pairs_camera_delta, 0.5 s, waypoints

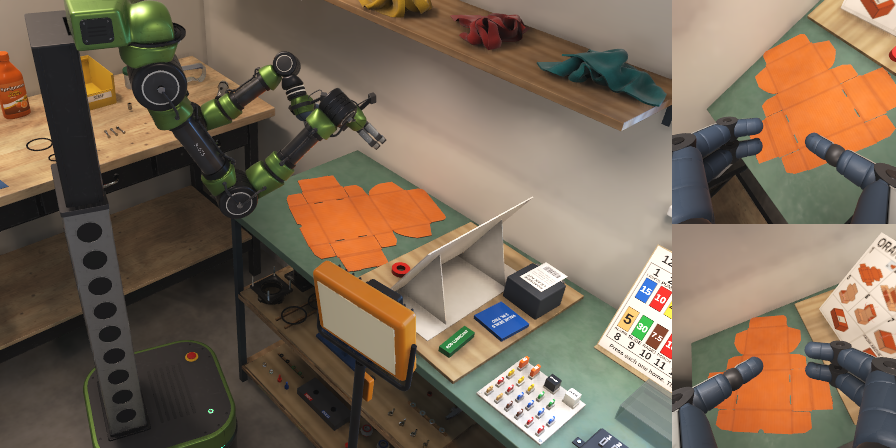R 111 -245 1946, 60 41 69, 38 61 -69, 40, tips 0 -29 129, 12 28 131, -12 28 131. L -39 -284 2150, 52 61 60, -14 75 -65, 41, tips 0 29 129, 12 -28 131, -12 -28 131. Base. Camera 1315, 5 -81 -59

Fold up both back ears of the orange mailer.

R: position x=-6 y=+106 z=+78 grip=+1 thumb thumb_x=+0 thumb_y=-1 thumb_z=+0 index index_x=+0 index_y=+0 index_z=+0 middle middle_x=+0 middle_y=+0 middle_z=+0 | L: position x=-6 y=+106 z=+77 rotation rx=-0.1 ry=+0.0 rz=+0.0 grip=-1 thumb thumb_x=+0 thumb_y=+0 thumb_z=+0 index index_x=+0 index_y=+0 index_z=+0 middle middle_x=+0 middle_y=+0 middle_z=+0 | base forward=+0 left=+0 turn_left=+0.0
